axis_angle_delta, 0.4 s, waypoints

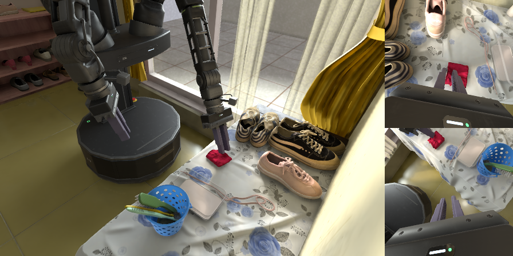R 463 -305 165, 17 20 -96, 76 -64 0, 18. L 655 -32 30, 48 -15 -87, -20 -98 6, 18. Camera 938 -564 595, -50 60 -63, 76 65 2

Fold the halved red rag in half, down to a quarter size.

right position: 0.0 0.0 0.1
left position: -0.1 0.0 -1.3; rotation: 0.96 0.16 0.24 0.2
